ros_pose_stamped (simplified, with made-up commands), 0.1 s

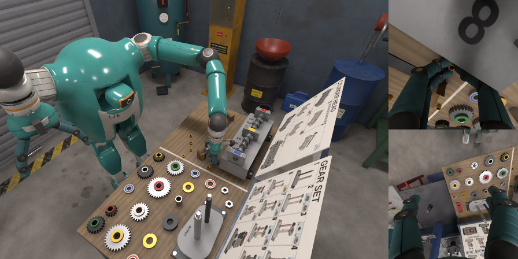R 418 -319 1204, 0 0 -100, 0 100 0, 126, tips 0 -75 146, 12 74 147, -12 74 147. L 547 168 836, -1 0 -100, 69 -73 0, 3, tips 0 11 145, 12 -10 146, -12 -8 146. Base. Camera 901 -341 1629, -49 53 -70, 73 69 1
right_pose: {position: {x: 0.4180, y: -0.3191, z: 1.2044}, orientation: {x: 0.000, y: 1.000, z: 0.002, w: 0.000}}
right_gripper: {position: 0.1261}
right_thumb: {thumb_x: 0.0000, thumb_y: -0.0749, thumb_z: 0.1456}
right_index: {index_x: 0.0115, index_y: 0.0736, index_z: 0.1467}
right_middle: {middle_x: -0.0115, middle_y: 0.0736, middle_z: 0.1467}
left_pose: {position: {x: 0.5474, y: 0.1684, z: 0.8364}, orientation: {x: 0.929, y: 0.370, z: -0.003, w: 0.001}}
left_gripper: {position: 0.0027}
left_thumb: {thumb_x: 0.0000, thumb_y: 0.0110, thumb_z: 0.1450}
left_index: {index_x: 0.0115, index_y: -0.0098, index_z: 0.1462}
left_middle: {middle_x: -0.0115, middle_y: -0.0078, middle_z: 0.1462}
base: {forward: 0.0000, left: 0.0000, turn_left: 0.000}

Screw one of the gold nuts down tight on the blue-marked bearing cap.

right_pose: {position: {x: 0.4180, y: -0.3190, z: 1.2048}, orientation: {x: 0.000, y: 1.000, z: 0.002, w: 0.000}}
left_pose: {position: {x: 0.5472, y: 0.1688, z: 0.8356}, orientation: {x: 0.929, y: 0.370, z: -0.004, w: 0.000}}
left_gripper: {position: 0.0000}
left_thumb: {thumb_x: 0.0000, thumb_y: 0.0029, thumb_z: 0.1415}
left_index: {index_x: 0.0115, index_y: -0.0034, index_z: 0.1435}
left_middle: {middle_x: -0.0115, middle_y: -0.0031, middle_z: 0.1437}
base: {forward: -0.0001, left: 0.0002, turn_left: 0.000}
